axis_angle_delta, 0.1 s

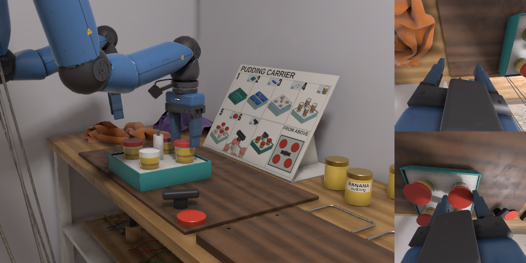R 474 -47 106, 0 0 -100, 27 -96 0, 57. L 417 267 131, 12 -4 -99, -26 -96 1, 73. Base. Camera -97 -1034 393, 51 83 -23, 85 -52 0

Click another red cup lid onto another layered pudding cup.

right position: 0.0 0.0 0.5; gripper: 5.2
left position: 0.0 0.0 0.0
base: 0.0 0.0 0.0
